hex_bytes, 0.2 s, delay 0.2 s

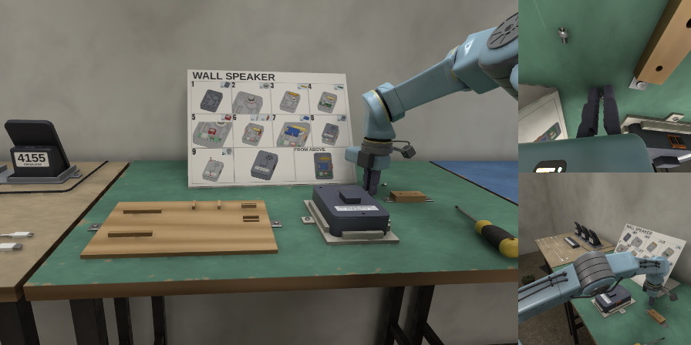R 274 279 746, 1 100 0, 52 -1 -85, 8. Base. Camera 1091, 1 31 95, 100 -3 0

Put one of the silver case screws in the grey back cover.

6F680D6DD7339AF8A0FFF800800800
